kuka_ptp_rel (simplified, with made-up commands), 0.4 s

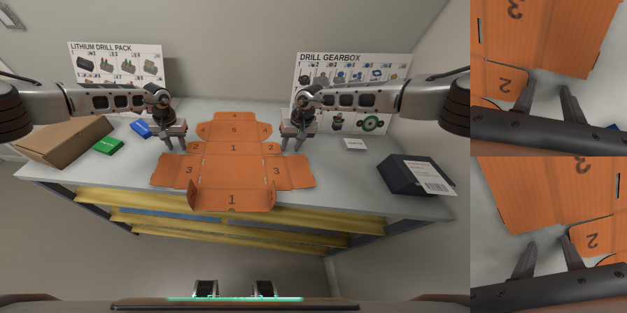R joints 92 31 -117 71 -79 65 -141, 534 -212 879, 0 0 -100, 2 100 0, 40. L joints 89 32 -113 70 -82 68 -145, 538 226 879, 0 0 -100, 1 100 0, 40. Torso joints 453. Base. Head 0 50. Camera 117 0 1321, 64 0 -77, 0 -100 0

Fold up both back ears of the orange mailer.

R: PTP_REL {A1 2.01, A2 -0.81, A3 1.11, A4 1.20, A5 0.84, A6 2.16, A7 1.63}
L: PTP_REL {A1 2.05, A2 -0.82, A3 1.04, A4 1.39, A5 0.84, A6 2.24, A7 1.77}
